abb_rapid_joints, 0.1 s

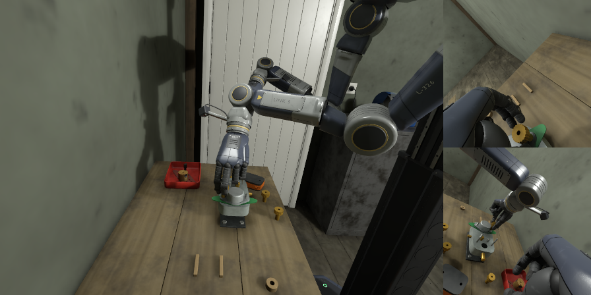R joints 42 12 -3 100 60 -110 -76, 396 -257 227, 16 27 -95, 48 82 31, 10, tips 15 29 125, 15 65 125, 6 43 74, -10 40 66, -21 39 59. L joints -47 37 18 55 -46 -100 104, 490 34 115, 0 0 -100, -25 -97 0, 29, tips 14 -25 125, 23 -69 126, 6 -69 125, -10 -40 66, -21 -39 59. Torso joints 785. Base. Camera 534 518 430, -6 -92 -39, -100 4 6
T_ROB_R: MoveAbsJ [42.4,12.2,-2.7,100.2,59.8,-109.9,-76.3], vmax, fine, tool0;
T_ROB_R: g_MoveTo 10.5;
T_ROB_R: Set_thumb [15.1,28.9,124.6];
T_ROB_R: Set_index [15.0,65.3,125.0];
T_ROB_R: Set_middle [6.3,43.4,73.8];
T_ROB_R: Set_ring [-9.7,40.4,66.2];
T_ROB_R: Set_little [-21.1,38.9,59.4];
T_ROB_L: MoveAbsJ [-46.8,36.6,18.3,55.0,-46.3,-100.3,104.2], vmax, fine, tool0;
T_ROB_L: g_MoveTo 28.7;
T_ROB_L: Set_thumb [14.5,-25.2,124.8];
T_ROB_L: Set_index [23.5,-68.7,125.5];
T_ROB_L: Set_middle [5.9,-69.1,125.2];
T_ROB_L: Set_ring [-9.7,-40.2,65.7];
T_ROB_L: Set_little [-21.1,-39.0,59.3];
Set_torso [784.8];
Set_base [0.0,0.0,0.0];

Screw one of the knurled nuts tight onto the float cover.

T_ROB_R: MoveAbsJ [42.4,12.1,-2.8,100.3,59.9,-109.9,-76.3], vmax, fine, tool0;
T_ROB_R: g_MoveTo 10.1;
T_ROB_R: Set_thumb [15.2,27.9,124.6];
T_ROB_R: Set_index [14.8,64.9,124.9];
T_ROB_R: Set_middle [6.2,43.5,74.0];
T_ROB_R: Set_ring [-9.7,40.4,66.3];
T_ROB_R: Set_little [-21.0,38.2,58.6];
T_ROB_L: MoveAbsJ [-43.2,48.1,24.4,37.4,-46.7,-106.5,127.7], vmax, fine, tool0;
T_ROB_L: g_MoveTo 26.1;
T_ROB_L: Set_thumb [15.5,-28.2,124.8];
T_ROB_L: Set_index [23.5,-66.7,125.5];
T_ROB_L: Set_middle [5.9,-68.1,125.2];
T_ROB_L: Set_ring [-9.8,-40.2,65.1];
T_ROB_L: Set_little [-20.8,-38.9,59.3];
Set_base [-0.1,-0.2,0.0];
